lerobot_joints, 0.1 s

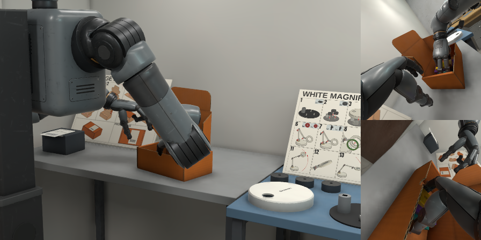R joints 20 28 -43 103 44 -56 -40, 529 -16 19, 30 -1 -96, 13 99 3, 96, tips 19 -9 122, 29 101 125, 6 107 124, -13 40 67. L joints 6 27 -6 110 72 -65 -45, 550 149 114, 20 -36 -91, -45 79 -41, 68, tips 17 -3 125, 27 -86 125, 6 -90 124, -13 -40 67. Torso joints 748. Base. Camera -765 -1060 494, 77 60 -19, 62 -79 1
{"right_j1.pos": 20.0, "right_j2.pos": 28.1, "right_j3.pos": -42.9, "right_j4.pos": 103.2, "right_j5.pos": 43.6, "right_j6.pos": -56.0, "right_j7.pos": -40.4, "right_grip.pos": 100, "right_thumb_x.pos": 18.6, "right_thumb_y.pos": -9.5, "right_thumb_z.pos": 121.7, "right_index_x.pos": 28.5, "right_index_y.pos": 100.9, "right_index_z.pos": 124.8, "right_middle_x.pos": 5.6, "right_middle_y.pos": 107.3, "right_middle_z.pos": 124.4, "right_ring_x.pos": -13.1, "right_ring_y.pos": 40.1, "right_ring_z.pos": 66.8, "left_j1.pos": 6.5, "left_j2.pos": 27.5, "left_j3.pos": -6.1, "left_j4.pos": 110.1, "left_j5.pos": 71.8, "left_j6.pos": -64.8, "left_j7.pos": -44.9, "left_grip.pos": 71, "left_thumb_x.pos": 17.5, "left_thumb_y.pos": -3.0, "left_thumb_z.pos": 125.3, "left_index_x.pos": 27.1, "left_index_y.pos": -86.1, "left_index_z.pos": 124.6, "left_middle_x.pos": 5.6, "left_middle_y.pos": -89.7, "left_middle_z.pos": 124.4, "left_ring_x.pos": -13.1, "left_ring_y.pos": -40.3, "left_ring_z.pos": 66.6, "t1.pos": 748.3, "forward.pos": 0.0, "left.pos": 0.0, "turn_left.pos": 0.0}

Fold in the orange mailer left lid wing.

{"right_j1.pos": 21.0, "right_j2.pos": 28.8, "right_j3.pos": -42.4, "right_j4.pos": 104.8, "right_j5.pos": 44.4, "right_j6.pos": -59.0, "right_j7.pos": -39.0, "right_grip.pos": 97, "right_thumb_x.pos": 17.6, "right_thumb_y.pos": -11.5, "right_thumb_z.pos": 122.7, "right_index_x.pos": 27.1, "right_index_y.pos": 91.1, "right_index_z.pos": 126.8, "right_middle_x.pos": 5.6, "right_middle_y.pos": 107.1, "right_middle_z.pos": 124.5, "right_ring_x.pos": -13.1, "right_ring_y.pos": 39.9, "right_ring_z.pos": 66.6, "left_j1.pos": 9.3, "left_j2.pos": 28.8, "left_j3.pos": -3.3, "left_j4.pos": 106.2, "left_j5.pos": 74.8, "left_j6.pos": -66.5, "left_j7.pos": -43.8, "left_grip.pos": 66, "left_thumb_x.pos": 16.5, "left_thumb_y.pos": -6.0, "left_thumb_z.pos": 123.4, "left_index_x.pos": 26.8, "left_index_y.pos": -83.2, "left_index_z.pos": 124.9, "left_middle_x.pos": 5.6, "left_middle_y.pos": -84.7, "left_middle_z.pos": 124.4, "left_ring_x.pos": -13.3, "left_ring_y.pos": -40.3, "left_ring_z.pos": 66.7, "t1.pos": 748.5, "forward.pos": 0.0, "left.pos": 0.0, "turn_left.pos": 0.0}
